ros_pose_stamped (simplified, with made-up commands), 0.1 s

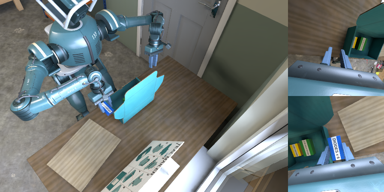R 432 -131 121, 28 -1 -96, -2 -100 0, 39. L 403 243 141, 26 -26 -93, -1 -96 27, 26. Base. Camera 899 -397 986, -37 43 -82, 71 70 5
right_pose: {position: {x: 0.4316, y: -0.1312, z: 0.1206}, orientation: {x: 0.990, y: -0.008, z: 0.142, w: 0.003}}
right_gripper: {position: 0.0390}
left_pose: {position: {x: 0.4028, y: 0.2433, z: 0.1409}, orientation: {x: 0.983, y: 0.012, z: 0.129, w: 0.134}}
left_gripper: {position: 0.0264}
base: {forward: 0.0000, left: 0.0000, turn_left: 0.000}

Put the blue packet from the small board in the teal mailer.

right_pose: {position: {x: 0.4308, y: -0.0859, z: 0.1186}, orientation: {x: 0.990, y: -0.010, z: 0.142, w: 0.001}}
right_gripper: {position: 0.0282}
left_pose: {position: {x: 0.4027, y: 0.2432, z: 0.1410}, orientation: {x: 0.982, y: 0.012, z: 0.129, w: 0.134}}
